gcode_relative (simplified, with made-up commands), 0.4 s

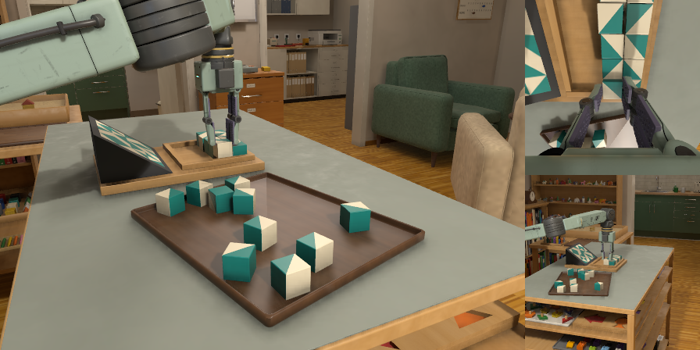R 734 251 75, 0 0 -100, 100 0 0, 31. Base. Camera 472 -538 272, 38 86 -33, 91 -41 -2

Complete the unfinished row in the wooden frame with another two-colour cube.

G91 G1 X0.2 Y0.1 Z-3.0 A0.0 B0.0 C0.0 S46.4
